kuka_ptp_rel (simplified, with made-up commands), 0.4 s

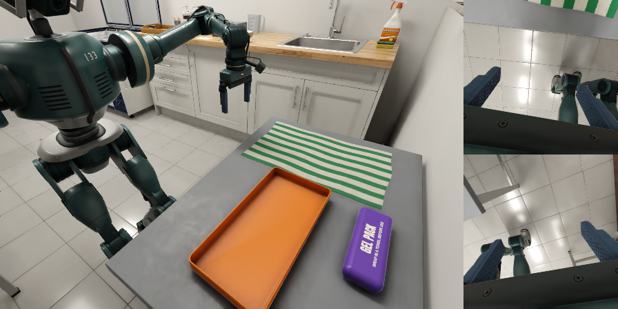R joints 123 53 -110 81 -72 99 -154, 496 -356 189, 0 0 -100, 0 -100 0, 110. L joints -26 110 29 112 107 -85 30, 383 383 109, 0 0 -100, 0 -100 0, 110. Torso joints 265. Base. Camera 864 -190 431, -54 61 -59, 76 65 -2

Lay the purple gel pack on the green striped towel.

R: PTP_REL {A1 0.04, A2 0.08, A3 0.01, A4 0.09, A5 -0.01, A6 0.01, A7 0.02}
L: PTP_REL {A1 0.10, A2 -0.05, A3 0.00, A4 0.09, A5 -0.03, A6 -0.06, A7 0.06}
SET_base({forward 70.4, left 64.2, turn_left 4.63})
